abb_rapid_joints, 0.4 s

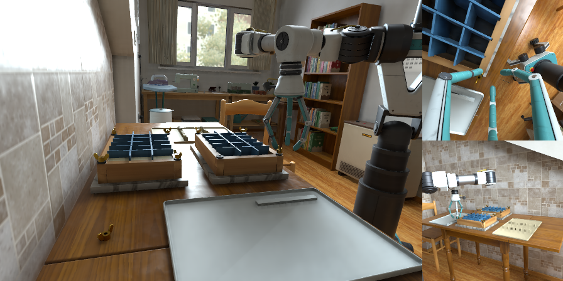R joints 70 92 -70 140 90 -85 -72, 370 -370 98, -4 7 -100, -51 85 8, 47, tips 0 -34 200, 25 14 200, -24 14 200. Torso joints 273. Base. Camera 1112 -324 288, -90 -35 -26, -38 92 5
MoveAbsJ [70.1,91.7,-69.6,140.3,90.4,-84.6,-72.5], vmax, fine, tool0;
g_MoveTo 47.1;
Set_thumb [0.0,-33.8,200.2];
Set_index [24.5,13.7,199.6];
Set_middle [-24.2,14.1,199.8];
Set_torso [273.0];
Set_base [0.0,0.0,0.0];

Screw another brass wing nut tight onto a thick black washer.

MoveAbsJ [70.0,88.7,-69.1,141.5,89.9,-85.9,-71.8], vmax, fine, tool0;
g_MoveTo 42.2;
Set_thumb [0.0,-25.8,199.6];
Set_index [24.7,13.5,199.5];
Set_middle [-23.9,14.4,199.7];
Set_base [-0.1,0.1,0.0];
